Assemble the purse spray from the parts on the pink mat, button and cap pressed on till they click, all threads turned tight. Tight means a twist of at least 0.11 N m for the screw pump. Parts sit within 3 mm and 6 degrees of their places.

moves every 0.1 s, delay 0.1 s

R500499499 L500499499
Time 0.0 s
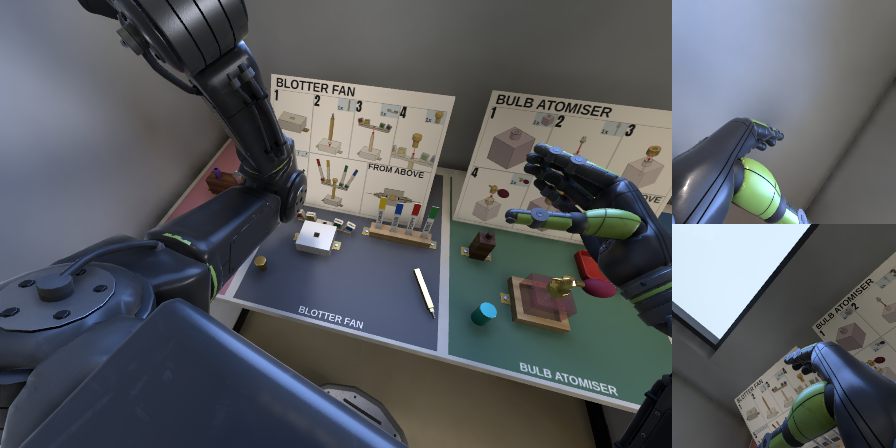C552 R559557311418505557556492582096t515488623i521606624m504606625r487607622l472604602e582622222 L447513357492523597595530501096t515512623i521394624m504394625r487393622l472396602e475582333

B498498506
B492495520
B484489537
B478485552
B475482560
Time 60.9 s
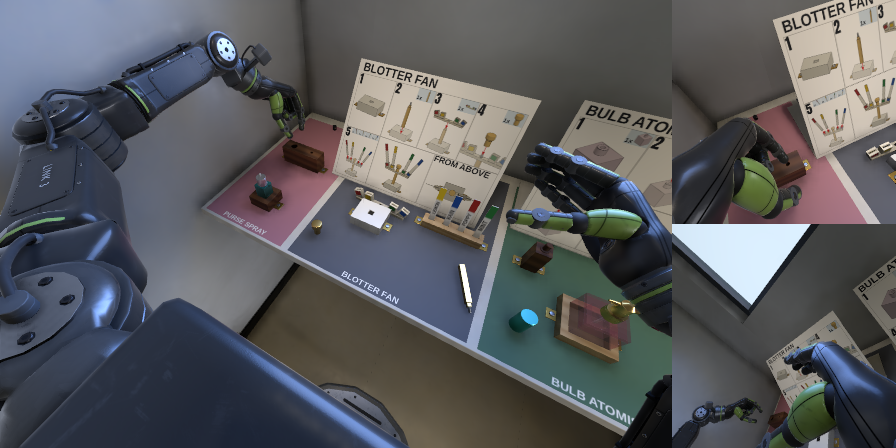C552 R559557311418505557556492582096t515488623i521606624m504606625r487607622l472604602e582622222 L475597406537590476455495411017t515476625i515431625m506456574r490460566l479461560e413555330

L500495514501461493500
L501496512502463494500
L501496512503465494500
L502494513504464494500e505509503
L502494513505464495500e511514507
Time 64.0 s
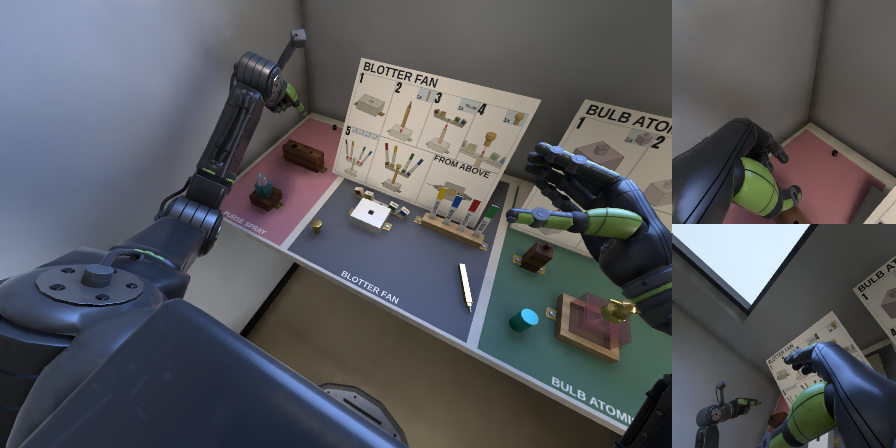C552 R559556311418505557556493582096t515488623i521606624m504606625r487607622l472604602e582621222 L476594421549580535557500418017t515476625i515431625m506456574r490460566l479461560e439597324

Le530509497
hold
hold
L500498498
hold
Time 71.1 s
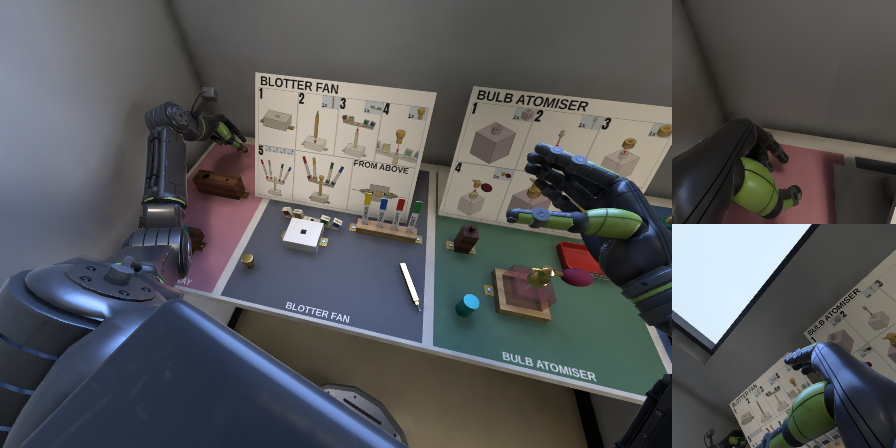C552 R559557311418505557556492582096t515488623i521606624m504606625r487607622l472604602e582622222 L433619418556581519532500405017t515476625i515431625m506456574r490460566l479461560e425602314

L487492500501471499500
L486491500501468500500
L486491501501467500500
L486491502502468500500
L487492502502470500500
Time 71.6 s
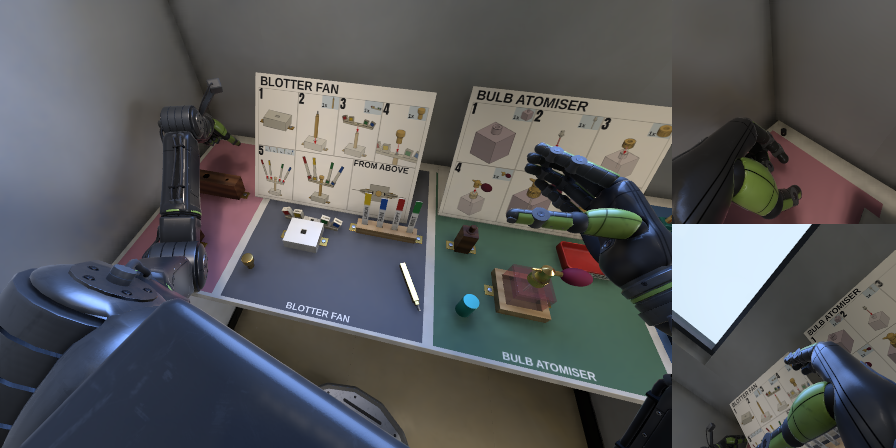C552 R559557311418505557556492582096t515488623i521606624m504606625r487607622l472604602e582622222 L425616420540580545575499433017t515476625i515431625m506456574r490460566l479461560e432608311

L490492501501476500500
L493494500501483500500
L497496500500491500500
hold
hold
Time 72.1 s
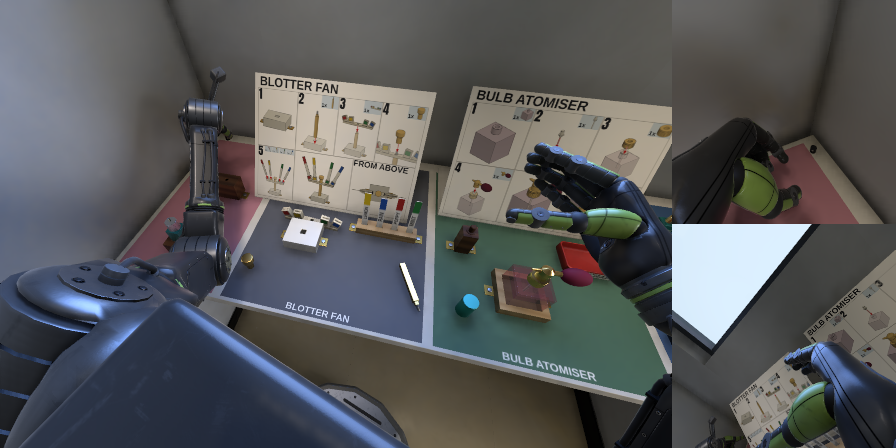C552 R559557311418505557556492582096t515488623i521606624m504606625r487607622l472604602e582622222 L420613421522579558594499466017t515476625i515431625m506456574r490460566l479461560e441608315

hold
B501501500
B509504500
B522511500
B534517500
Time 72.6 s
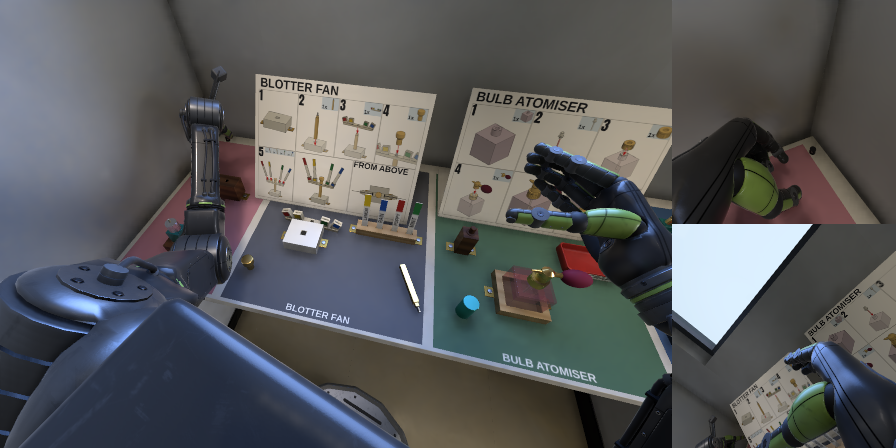C551 R559556311418504557556492582096t515488623i521606624m504606625r487607622l472604602e582622223 L420613422521579558594500466017t515476625i515431625m506456574r490460566l479461560e441608316

B537518501
B532515501
B519509500
hold
hold
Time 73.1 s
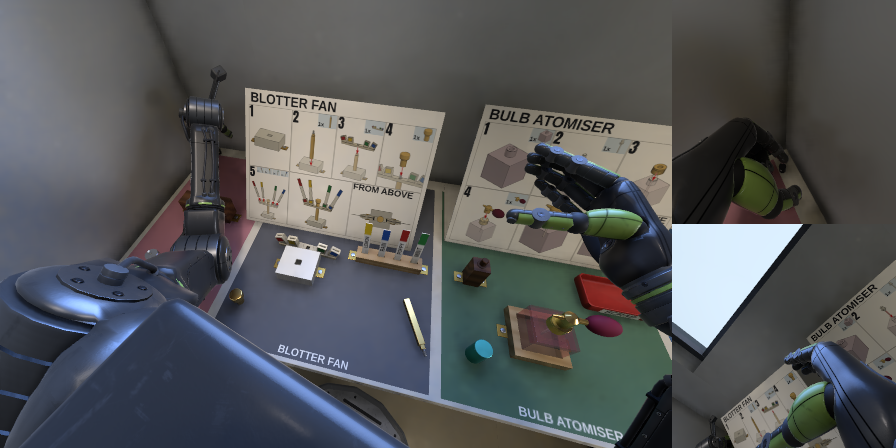C552 R559557310418505557556493582096t515488623i521606624m504606625r487607622l472604602e582621218 L420615419521580557594499466017t515476625i515431625m506456574r490460566l479461560e440607311

hold
hold
hold
hold
L500498499
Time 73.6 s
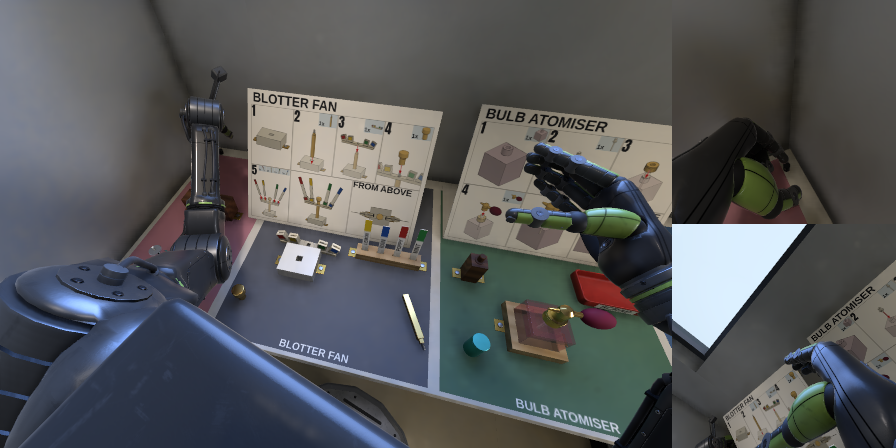C552 R559557311418505557556493582096t515488623i521606624m504606625r487607622l472604602e582621222 L420614421521579557594499466017t515476625i515431625m506456574r490460566l479461560e441608315

hold
hold
L500499499500499500500t500497500i500501500
L497506503501496500500t500495499i500503499r500500499
L494513506502491500500t501489498i501510498m500500498r500500498l500500498
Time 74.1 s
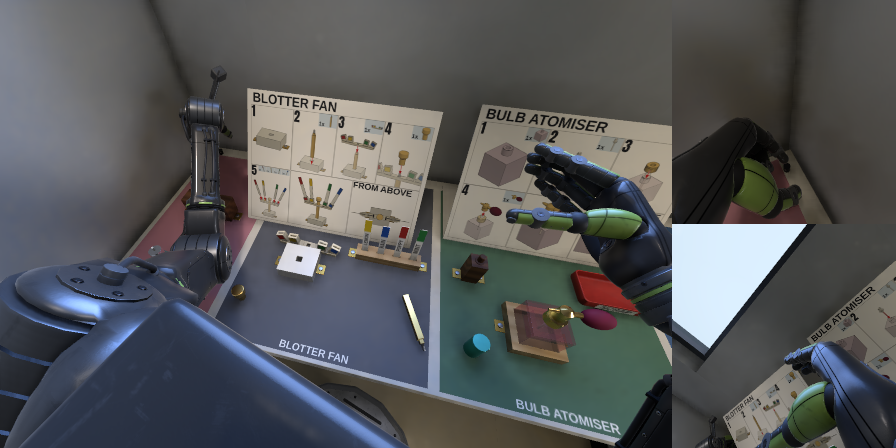C552 R559557311418505557556492582096t515488623i521606624m504606625r487607622l472604602e582622222 L419614421521579558594500467016t515475625i515431625m506456574r490460566l479461560e441608315

L491518507503487500500t500496499i500503499m500500499r500500499l500500499
L490519507504486500500t501492498i501507498m500500498r500500498l500500498
L491517506504488500500t499505501i499496501m500500501r500500501l500500501
L494512505503490500500
L497506502
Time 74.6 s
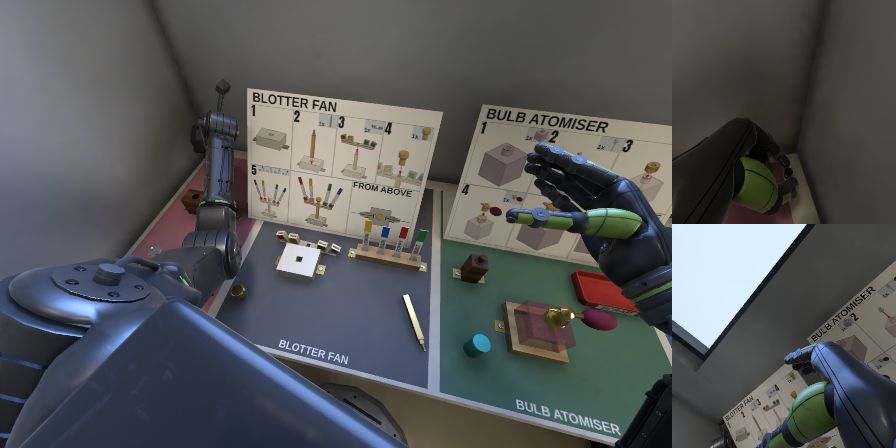C552 R559557311418505557556492582096t515488623i521606624m504606625r487607622l472604602e582622222 L414624426508576565599500487007t515469623i516436624m507457573r490460565l478461559e445607317

L499501500501498500500
Lt500501500
hold
L500500499
L496506502
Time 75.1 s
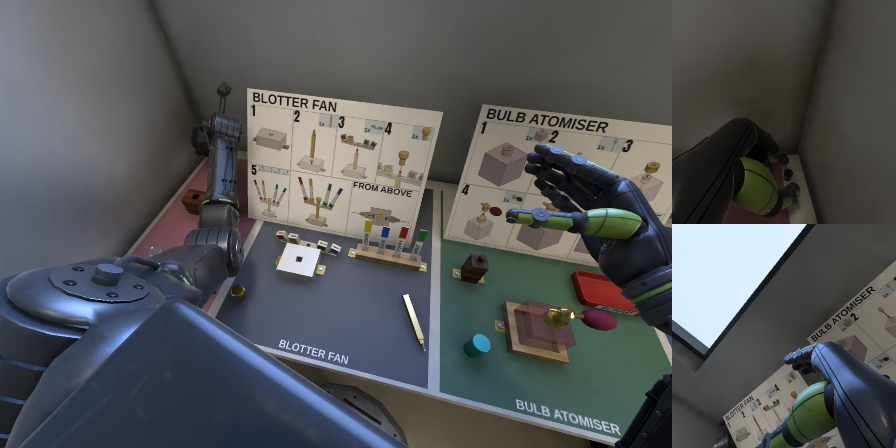C552 R559557311418505557556492582096t515488623i521606624m504606625r487607622l472604602e582622222 L413625426506575566600500491013t515473624i515434625m507456574r490460566l478461560e446606318

L491511504
L491513505
L493513503499500500500
L496510501
L498508500
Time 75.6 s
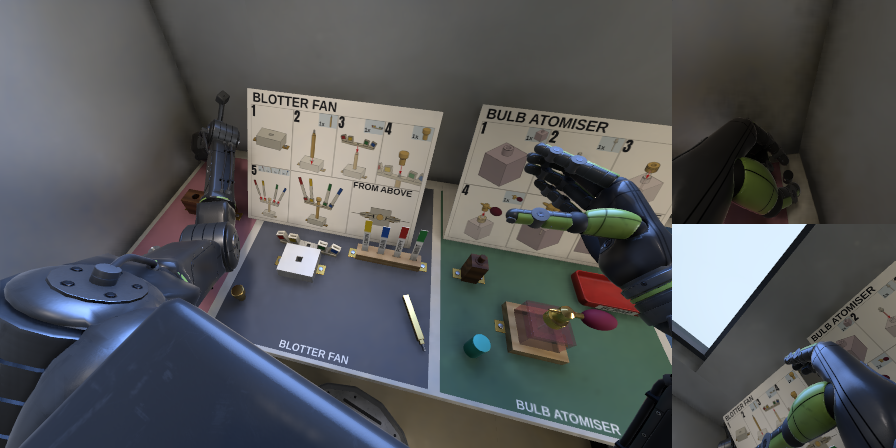C552 R559557311418505557556493582096t515488623i521606624m504606625r487607622l472604602e582622222 L410632428506576565600500491013t515473624i515434625m507456574r490460566l478461560e444605319

L500507499
L500506499
L500504499
hold
hold
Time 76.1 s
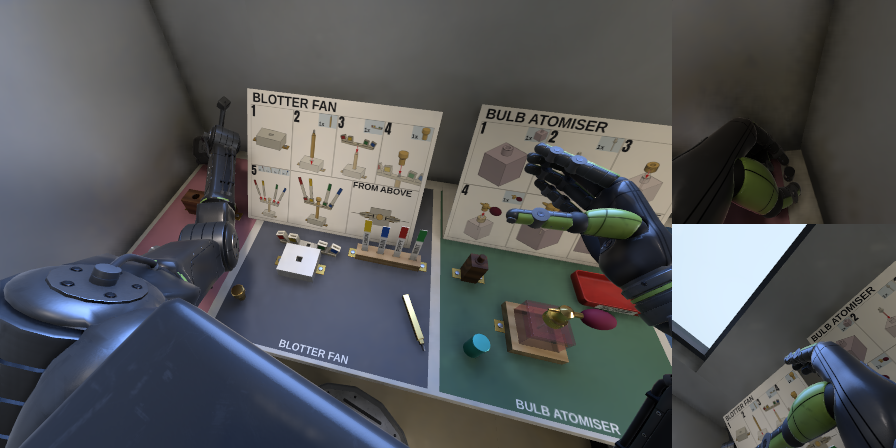C552 R559557311418505557556492582096t515488623i521606624m504606625r487607622l472604602e582622222 L409635429506576565600500491013t516473624i515434625m507456574r490460566l478461560e444604320

L501501499
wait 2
L500500499t499501501
L500498498t499496501i500504501
Lt499496500
Lt499494500i500505500
Lt499493499i501507499
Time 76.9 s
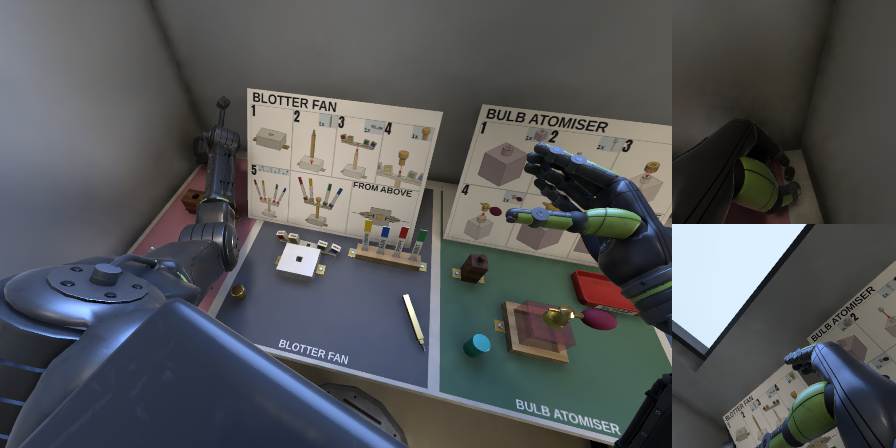C552 R559557311418505557556493582096t515488623i521606624m504606625r487607622l472604602e582621222 L409635429506576565600500491010t516471625i515436626m507456574r490460566l478461560e444604319

Li501507500
Lt499494500
Lt500496499i501503499
L501499499t500492497i501507497m500500497r500500498l501500498
Lr500500497
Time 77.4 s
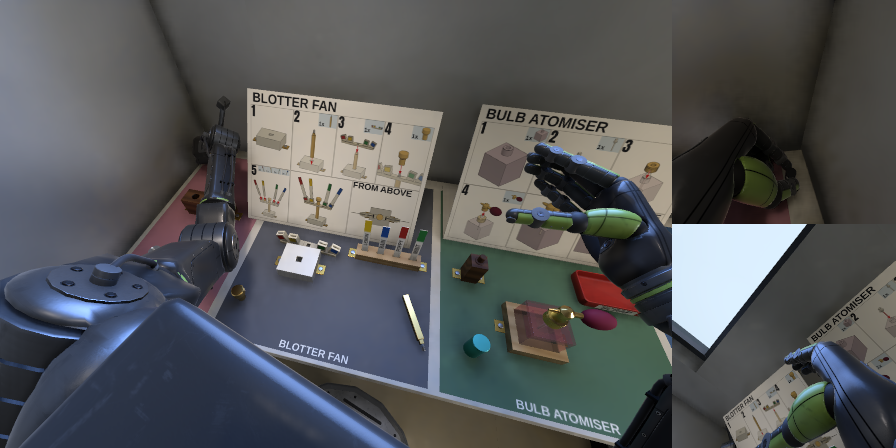C552 R559557311418505557556492582096t515488623i521606624m504606625r487607622l472604602e582622222 L409635429506576565600500491003t516467625i516441626m506456574r490460566l478461560e444605319

Lt499495498i500504498m500500497r500500497l501500497
Lt500496499i501503499m500500497r500500497
Lm500500497l500500498
Lr500499498l500499498
L500497498
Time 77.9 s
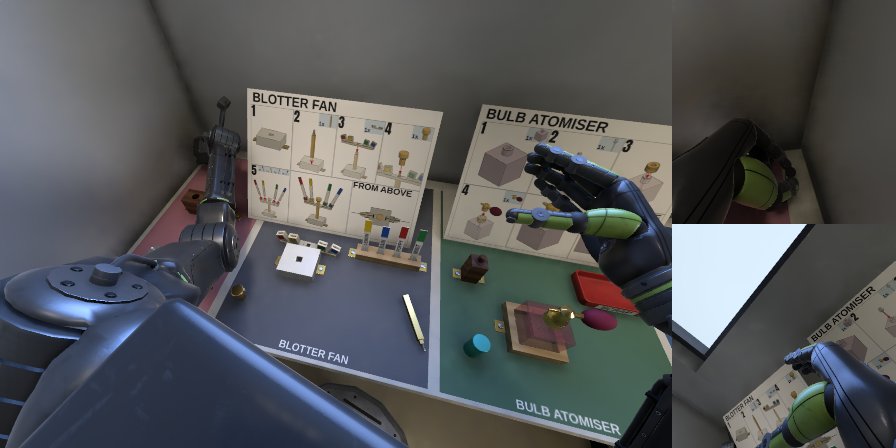C552 R559557311418505557556492582096t515488623i521606624m504606625r487607622l472604602e582622222 L410635429506576565600500491003t516466624i516441626m507456569r490460562l479461556e444605319

L501490497
L503481495
L505477491500504500500
L506477486500508500500
L508475482500513500500
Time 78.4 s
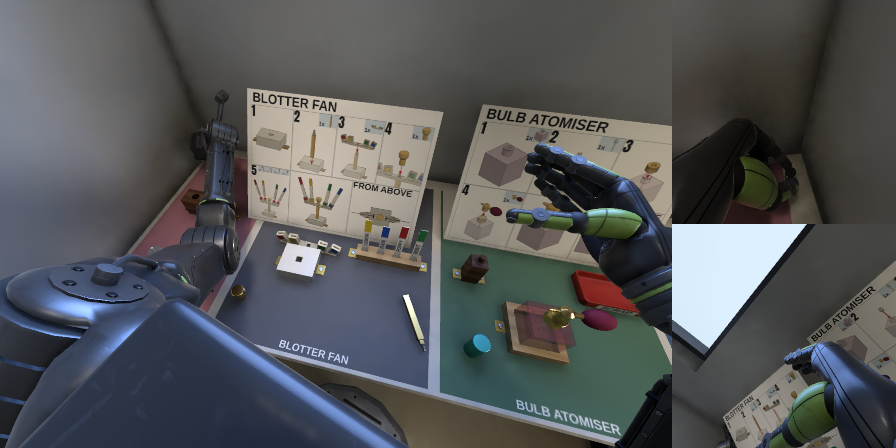C552 R559557311418505557556493582096t515488623i521606624m504606625r487607622l472604602e582621222 L411629427507576565599500489003t516466624i516441626m507456568r490459561l479460555e444606317

L510472479500516500500e484512481
L511471478500516500500
L510473479500515500500t500494499i500506498m500500499r499499499
L508479483500513499500t500494498m500500498r499499498l500500499
L505485489500509499500t501493498i501507498m500500497l500499498
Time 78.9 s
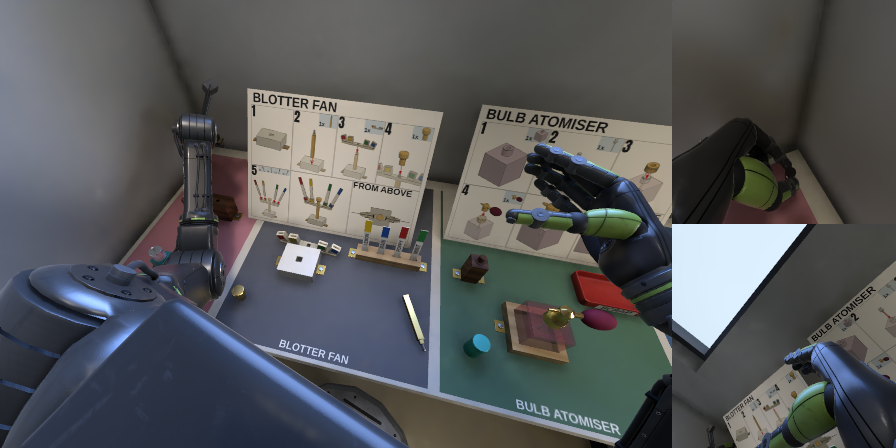C552 R559557311418505557556492582096t515488623i521606624m504606625r487607622l472604602e582622222 L416615417523576561593501464003t516466624i516441626m507456568r490459560l479460555e437612309

L503491494500505500500i501506498r500499498
Lt501497499i501504499
Lm500500501r500500501l500501501
hold
Lt500496499m500500502 B499500500
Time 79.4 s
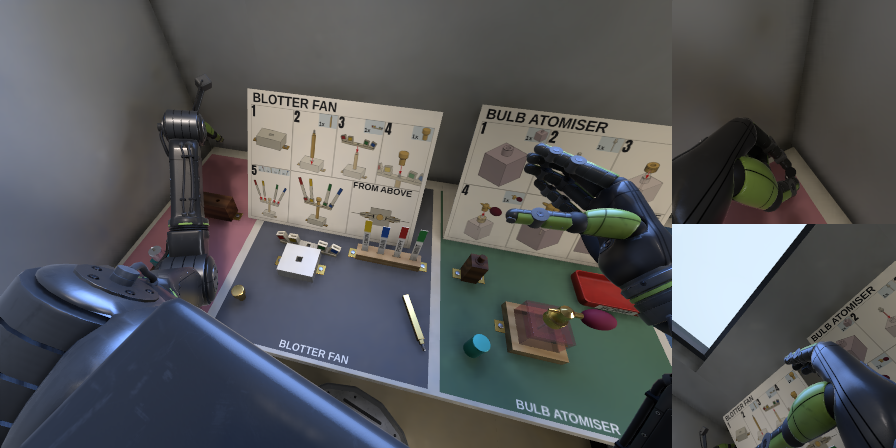C552 R559557311418505557556493582096t515488623i521606624m504606625r487607622l472604602e582622222 L418612414529576559590500456003t516467624i516441625m507456566r490458558l478459553e435612307

B492498500
B478493500
B463489500
B452486500
B448485500
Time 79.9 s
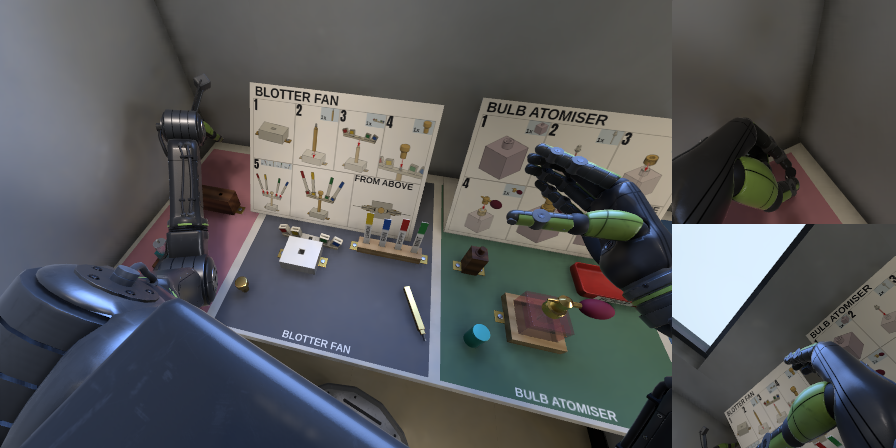C552 R559557310418505557556493582096t515488623i521606624m504606625r487607622l472604602e582621218 L417612412529576558590500456003t516467624i516441626m507456567r490458559l478460554e434612304

B449485500
B456487500
B469491500
B484496501
hold
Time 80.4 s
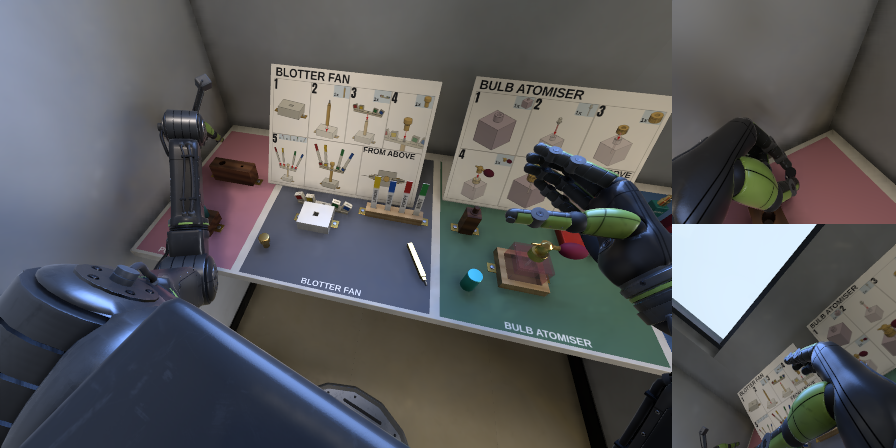C551 R559556312418504557556492582096t515488623i521606624m504606625r487607622l472604602e583622224 L418611415529575559590500456003t516467624i516441626m507456567r490458559l478460554e435613309

hold
hold
hold
hold
hold
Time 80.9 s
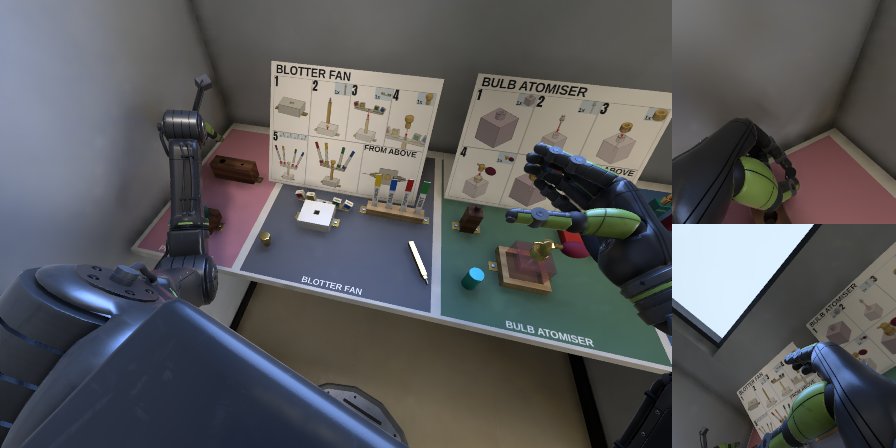C552 R559557311418505557556493582096t515488623i521606624m504606625r487607622l472604602e582622221 L417612414529576559590500456003t516467624i516441626m507456567r490458559l478460554e435612306

hold
hold
hold
L500497489500502500500
L498495478500504500500
